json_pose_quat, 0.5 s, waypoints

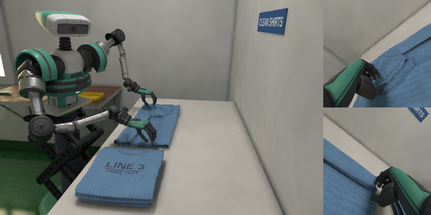R 529 -9 39, 39 10 -91, 89 22 40, 24, tips 15 28 124, 21 67 125, 4 66 126, -12 66 122, -28 68 109. L 314 455 50, 29 12 -95, -88 -37 -31, 24, tips 15 -27 124, 21 -66 125, 4 -66 125, -13 -66 122, -27 -68 109. Base. Camera 1028 -1014 589, -37 87 -32, 92 40 0
{"right": {"position": [0.529, -0.009, 0.039], "rotation": [0.126, 0.601, 0.772, 0.164], "gripper": 0.024, "thumb": [0.015, 0.028, 0.124], "index": [0.021, 0.067, 0.125], "middle": [0.004, 0.066, 0.126], "ring": [-0.012, 0.066, 0.122], "little": [-0.028, 0.068, 0.109]}, "left": {"position": [0.314, 0.455, 0.050], "rotation": [0.133, -0.822, 0.548, -0.087], "gripper": 0.024, "thumb": [0.015, -0.027, 0.124], "index": [0.021, -0.066, 0.125], "middle": [0.004, -0.066, 0.125], "ring": [-0.013, -0.066, 0.122], "little": [-0.027, -0.068, 0.109]}, "base": [0.000, 0.000, 0.000]}

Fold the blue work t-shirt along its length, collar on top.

{"right": {"position": [0.503, -0.016, 0.082], "rotation": [0.065, 0.608, 0.786, 0.088], "gripper": 0.023, "thumb": [0.015, 0.027, 0.125], "index": [0.021, 0.066, 0.125], "ring": [-0.013, 0.066, 0.121], "little": [-0.028, 0.069, 0.109]}, "left": {"position": [0.290, 0.449, 0.086], "rotation": [0.065, -0.797, 0.599, -0.050], "gripper": 0.023, "thumb": [0.015, -0.028, 0.124], "index": [0.021, -0.065, 0.125], "ring": [-0.012, -0.066, 0.121]}}
